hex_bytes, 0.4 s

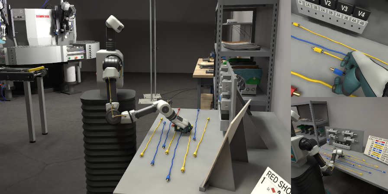R 228 653 1837, 9 93 36, 97 0 -25, 19, tips 17 23 107, 17 72 108, 6 43 74, -10 40 66, -21 39 60. Base. Camera 651, 0 22 97, 100 1 0

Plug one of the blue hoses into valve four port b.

80679C7FD800800800A167EF7B57E9800800800800800800800800800800800800800800800
